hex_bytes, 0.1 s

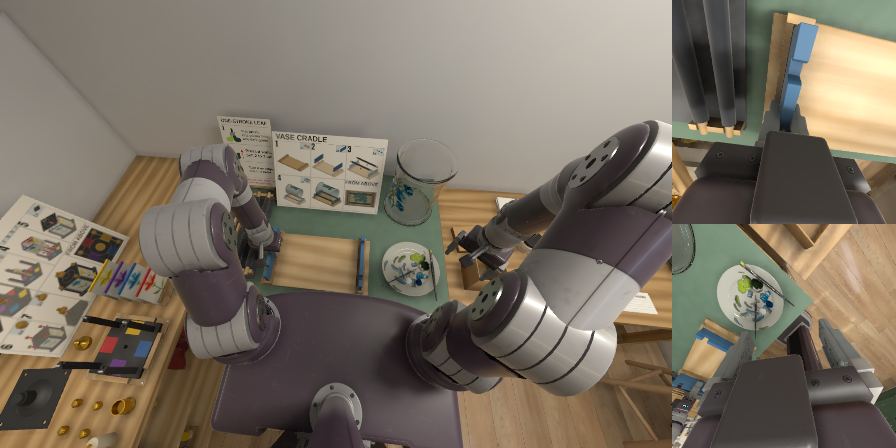R 353 640 248, 0 100 0, 70 0 -71, 94. L -227 837 359, 1 100 1, 99 -1 -11, 16. Base. Head 6 60. Camera 892, 0 87 50, 100 0 0

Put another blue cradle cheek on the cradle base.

8008008008008008000008027FE8307FD7CC812FFF800800800800800
